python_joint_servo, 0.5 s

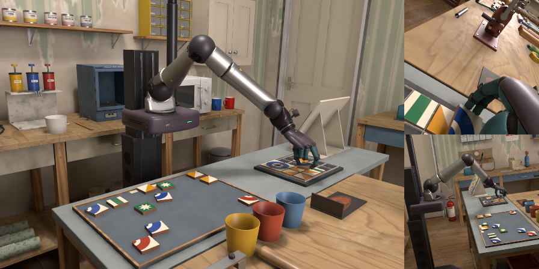R joints 8 61 44 87 -109 36 102, 670 219 922, 11 12 -99, 99 -3 10, 42, tips 15 17 124, 24 75 126, 7 75 126, -10 43 56, -22 42 51. Torso joints 739. Base. Camera 1239 -849 1311, -71 66 -24, 68 73 3
arm.servo_j([0.137, 1.065, 0.775, 1.517, -1.905, 0.621, 1.772])
arm.gripper.move(0.042)
arm.move_thumb(0.015, 0.017, 0.124)
arm.move_index(0.024, 0.075, 0.126)
arm.move_middle(0.007, 0.075, 0.126)
arm.move_ring(-0.010, 0.043, 0.056)
arm.move_little(-0.022, 0.042, 0.051)
torso.move(0.739)
base.move(0.000, 0.000, 0.000)

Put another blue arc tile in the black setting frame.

arm.servo_j([-0.140, 1.217, 0.793, 1.224, -1.824, 0.743, 1.722])
arm.gripper.move(0.028)
arm.move_thumb(0.016, 0.029, 0.122)
arm.move_index(0.024, 0.068, 0.125)
arm.move_middle(0.007, 0.069, 0.124)
arm.move_ring(-0.011, 0.042, 0.056)
